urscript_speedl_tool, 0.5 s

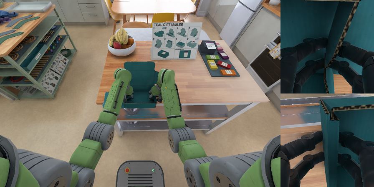R 101 698 448, -14 98 11, -99 -14 0, 4, tips 18 -11 144, 18 8 144, -18 9 144, -18 -10 143. L -95 705 456, 0 99 11, -100 0 -2, 0, tips 18 7 144, 18 -5 143, -18 -6 143, -18 7 143. Base. Head 0 55. Camera 728, 0 82 57, 100 0 0

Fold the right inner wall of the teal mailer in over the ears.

speedl(in_tool([0.004, -0.002, 0.025, 0.25, 0.00, -0.03]), a=5) # right
rq_move(255) # right
set_thumb([0.000, -0.005, 0.003]) # right
set_index([0.000, 0.007, 0.005]) # right
set_middle([0.000, 0.008, 0.006]) # right
set_ring([0.000, -0.006, 0.006]) # right
speedl(in_tool([0.001, 0.000, -0.001, 0.00, 0.00, 0.00]), a=5) # left
rq_move(255) # left
set_thumb([0.000, 0.000, 0.000]) # left
set_index([0.000, 0.000, 0.000]) # left
set_middle([0.000, 0.000, 0.000]) # left
set_ring([0.000, 0.000, 0.000]) # left
set_base([0.000, 0.000, 0.000])
set_head([0.00, 0.00])
